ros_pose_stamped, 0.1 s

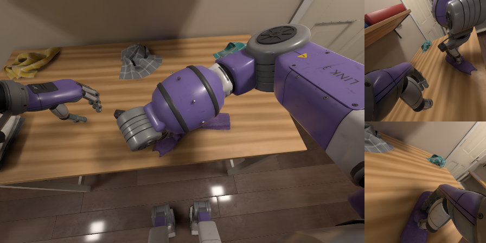R 353 7 833, -2 3 -100, 69 -72 -4, 26, tips 15 26 124, 21 68 126, 4 66 125, -13 68 122. L 379 229 943, 6 -7 -100, -66 74 -9, 29, tips 15 -25 124, 21 -69 125, 4 -69 125, -13 -69 121. Base. Head -6 63. Camera 146 -6 1301, 45 -4 -89, -10 -100 0
right_pose: {position: {x: 0.3533, y: 0.0070, z: 0.8327}, orientation: {x: -0.927, y: -0.375, z: 0.006, w: 0.019}}
right_gripper: {position: 0.0264}
right_thumb: {thumb_x: 0.0155, thumb_y: 0.0256, thumb_z: 0.1244}
right_index: {index_x: 0.0208, index_y: 0.0678, index_z: 0.1260}
right_middle: {middle_x: 0.0040, middle_y: 0.0661, middle_z: 0.1252}
right_ring: {ring_x: -0.0129, ring_y: 0.0679, ring_z: 0.1217}
left_pose: {position: {x: 0.3790, y: 0.2290, z: 0.9426}, orientation: {x: -0.356, y: 0.933, z: -0.042, w: 0.017}}
left_gripper: {position: 0.0292}
left_thumb: {thumb_x: 0.0150, thumb_y: -0.0248, thumb_z: 0.1241}
left_index: {index_x: 0.0210, index_y: -0.0688, index_z: 0.1254}
left_middle: {middle_x: 0.0041, middle_y: -0.0692, middle_z: 0.1251}
left_ring: {ring_x: -0.0127, ring_y: -0.0693, ring_z: 0.1213}
base: {forward: 0.0000, left: 0.0000, turn_left: 0.000}
head: {pan: -0.098, tilt: 1.100}

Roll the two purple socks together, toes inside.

right_pose: {position: {x: 0.3534, y: 0.0070, z: 0.8327}, orientation: {x: -0.927, y: -0.374, z: 0.006, w: 0.019}}
right_gripper: {position: 0.0294}
right_thumb: {thumb_x: 0.0153, thumb_y: 0.0246, thumb_z: 0.1240}
right_index: {index_x: 0.0211, index_y: 0.0690, index_z: 0.1254}
right_middle: {middle_x: 0.0039, middle_y: 0.0697, middle_z: 0.1252}
right_ring: {ring_x: -0.0122, ring_y: 0.0696, ring_z: 0.1212}
left_pose: {position: {x: 0.3792, y: 0.2289, z: 0.9425}, orientation: {x: -0.356, y: 0.933, z: -0.042, w: 0.017}}
left_thumb: {thumb_x: 0.0145, thumb_y: -0.0247, thumb_z: 0.1246}
left_index: {index_x: 0.0210, index_y: -0.0689, index_z: 0.1247}
left_middle: {middle_x: 0.0041, middle_y: -0.0696, middle_z: 0.1250}
head: {pan: -0.098, tilt: 1.098}
